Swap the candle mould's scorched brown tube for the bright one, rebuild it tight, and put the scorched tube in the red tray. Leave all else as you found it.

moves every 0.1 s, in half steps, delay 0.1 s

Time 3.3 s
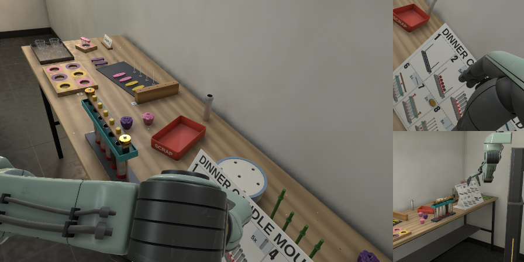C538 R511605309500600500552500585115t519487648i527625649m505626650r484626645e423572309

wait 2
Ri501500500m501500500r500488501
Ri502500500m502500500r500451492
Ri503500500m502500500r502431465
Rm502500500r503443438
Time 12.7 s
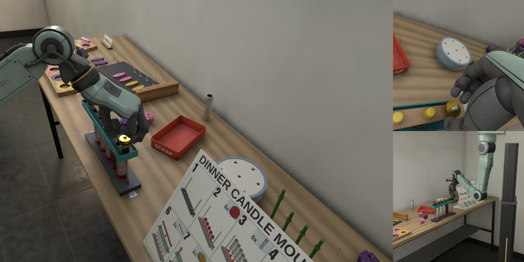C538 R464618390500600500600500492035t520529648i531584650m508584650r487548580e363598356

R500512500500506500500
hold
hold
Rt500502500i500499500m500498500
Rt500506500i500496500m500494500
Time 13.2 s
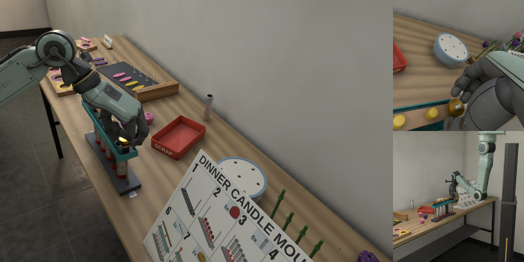C538 R464620390500600500599500488036t520529649i531584650m508584650r487548580e362598356

hold
Rt500505500i500496500m500494500
Rt500504500i500496500m500494500
Rt500499500i500496501m500498500
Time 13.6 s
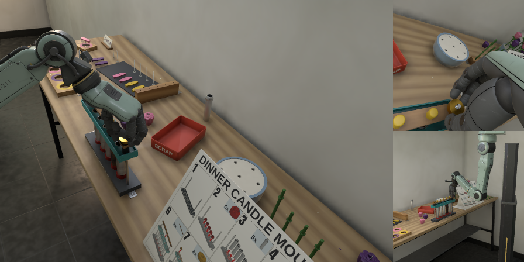C538 R464620390500600500599500488025t520534649i531579650m508577650r487548580e362598356

Ri500496500m500500499
Ri500494500
Rt500508498i499496498m500495498r500500499
Rt501520495i498491497m500489497r500500497
Rt503530490i497486495m499485494r500500496
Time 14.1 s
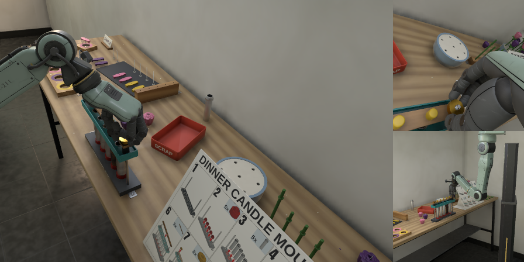C538 R464620390500600500599500488022t520534649i531575650m508576650r487548579e362598356

Rr500500496
R500500500500494500500t502522493i498489496m500489495r500500496
R500500500500472500500r500500497
R500500500500446500500r500500497
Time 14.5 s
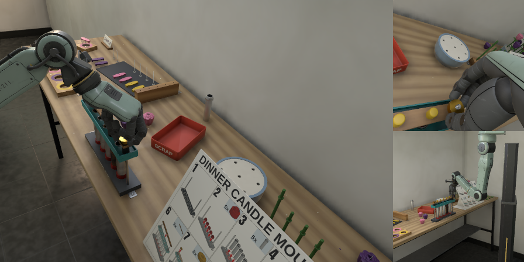C538 R464620390500600500600500493020t520536649i530575650m508575650r487548574e362598356

R498500501500434500500t501522493m499489496r500501497
R498500501500434500500t500523492i499487496r500501497
R501500502500434500500t500526491i498485495m499487495r500501497
R499500503500432500500t501529490i498484495m500486494
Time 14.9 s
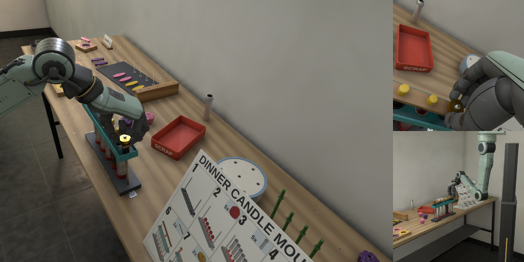C538 R464620390500600500591500541020t521536648i531575650m507574649r487549570e362598354

R500500500500430500500t501530489r500501498
R500500500500428500500r500502499
R499500503500426500500t500530489r500502499
R499500503500450500500t499529490
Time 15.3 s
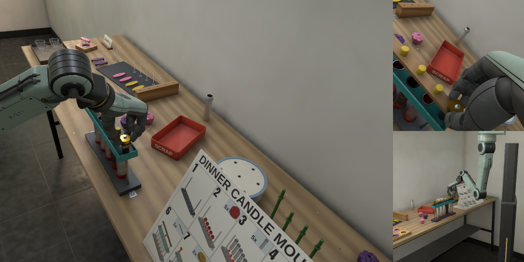C538 R464620390501600500557500582019t521536648i531575650m508573649r487551568e370597353

R497500503501480502500m500489495
Rt499531488i498482493
hold
Rt498526491i499484495m499491496
